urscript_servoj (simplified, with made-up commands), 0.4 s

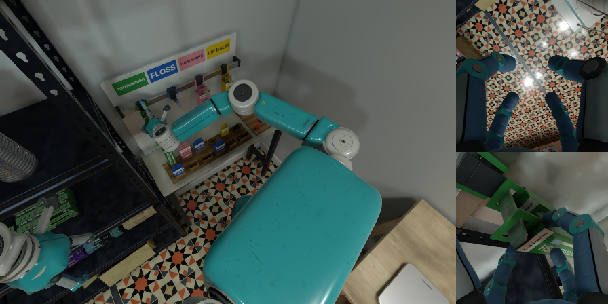R joints 97 15 -97 69 40 -72 -75, 659 -26 281, 85 -18 -49, -47 11 -87, 124, tips 0 -98 105, 24 0 124, 0 39 123, -24 0 124. L joints 109 95 -64 114 -51 115 -37, 294 359 516, 1 0 -100, 0 -100 0, 48, tips 0 31 123, 30 0 124, 0 -30 124, -30 0 124. Torso joints 578. Base. Camera 61 186 976, 33 -39 -86, -75 -67 1
right: servoj([1.6895, 0.2694, -1.6950, 1.1998, 0.7057, -1.2619, -1.3147])
right: rq_move(5)
right: set_thumb([0.000, -0.098, 0.105])
right: set_index([0.024, 0.000, 0.124])
right: set_middle([0.000, 0.039, 0.123])
right: set_ring([-0.024, 0.000, 0.124])
left: servoj([1.9059, 1.6585, -1.1111, 1.9915, -0.8917, 2.0007, -0.6407])
left: rq_move(158)
left: set_thumb([0.000, 0.031, 0.123])
left: set_index([0.030, 0.000, 0.124])
left: set_middle([0.000, -0.030, 0.124])
left: set_ring([-0.030, 0.000, 0.124])
set_torso([0.578])
set_base([0.000, 0.000, 0.0000])

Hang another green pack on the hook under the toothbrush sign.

right: servoj([1.6727, 0.2490, -1.6926, 1.0932, 0.7087, -1.1952, -1.3700])
right: set_thumb([0.000, -0.099, 0.105])
right: set_index([0.015, 0.000, 0.121])
right: set_ring([-0.014, 0.000, 0.120])
left: servoj([1.9058, 1.6594, -1.1110, 1.9919, -0.8916, 2.0007, -0.6411])
left: set_index([0.031, 0.000, 0.124])
left: set_middle([0.000, -0.031, 0.124])
left: set_ring([-0.031, 0.000, 0.124])
